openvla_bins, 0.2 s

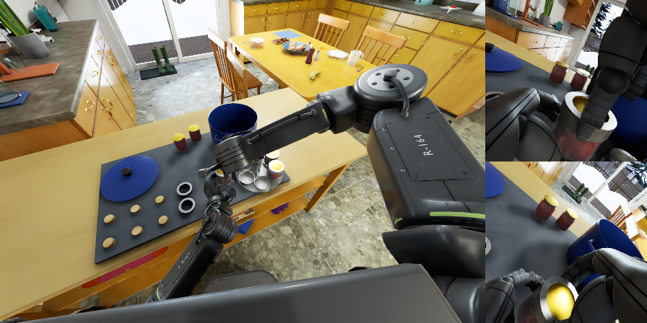R -64 26 557, -1 62 78, -34 -74 58, 49, tips 12 8 104, 20 69 105, 5 69 106, -8 36 47, -18 35 43. L -68 58 591, 41 -34 85, 88 37 -29, 50, tips 11 -6 104, 20 -69 105, 6 -69 105, -8 -33 51, -18 -33 46. Base. Camera 584, 0 -62 -79

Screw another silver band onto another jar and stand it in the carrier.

128 128 129 127 92 83 107 129 129 128 128 128 128 128 128 128 128 128 128 128 128 128 128 128 129 128 149 155 169 128 130 128 128 126 128 128 126 129 128 128 128 128 128 128 128 128 128
